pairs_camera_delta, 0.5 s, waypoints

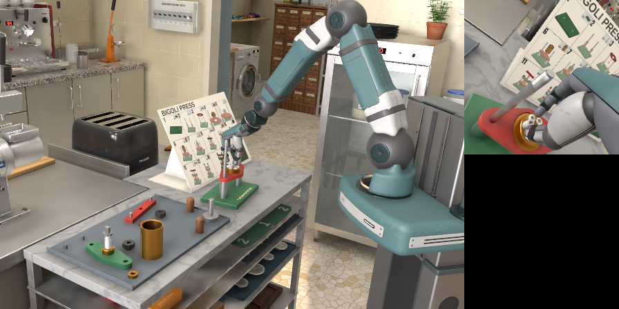R -3 18 1580, -6 94 33, -72 -27 64, 7, tips 15 31 124, 15 63 125, 6 43 71. Base. Camera 670, 6 -94 -33

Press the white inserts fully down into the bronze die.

position x=+0 y=+0 z=+0 rotation rx=-0.1 ry=-0.1 rz=+0.1 grip=-7 thumb thumb_x=+0 thumb_y=+8 thumb_z=+0 index index_x=+1 index_y=-8 index_z=+0 middle middle_x=-1 middle_y=+1 middle_z=+3 | base forward=+0 left=+0 turn_left=+0.0
